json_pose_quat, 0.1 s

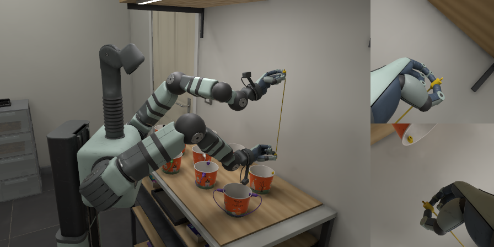R 659 104 226, 98 -17 7, 17 99 2, 3, tips 14 26 91, 16 48 92, 5 37 62, -9 34 56. L 650 101 543, 91 -24 33, -18 -96 -21, 2, tips 16 -28 90, 17 -46 91, 6 -38 53, -8 -36 47. Base. Camera 312 -877 677, -2 95 -32, 100 2 2
{"right": {"position": [0.659, 0.104, 0.226], "rotation": [0.730, 0.064, 0.678, -0.056], "gripper": 0.003, "thumb": [0.014, 0.026, 0.091], "index": [0.016, 0.048, 0.092], "middle": [0.005, 0.037, 0.062], "ring": [-0.009, 0.034, 0.056]}, "left": {"position": [0.650, 0.101, 0.543], "rotation": [0.013, 0.561, -0.139, 0.816], "gripper": 0.002, "thumb": [0.016, -0.028, 0.090], "index": [0.017, -0.046, 0.091], "middle": [0.006, -0.038, 0.053], "ring": [-0.008, -0.036, 0.047]}, "base": [0.000, 0.000, 0.000]}

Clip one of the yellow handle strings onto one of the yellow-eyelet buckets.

{"right": {"gripper": 0.000, "thumb": [0.015, 0.034, 0.086], "index": [0.017, 0.041, 0.087], "middle": [0.005, 0.037, 0.059], "ring": [-0.009, 0.034, 0.053]}, "left": {"gripper": 0.000, "thumb": [0.018, -0.037, 0.087], "index": [0.018, -0.037, 0.085]}}
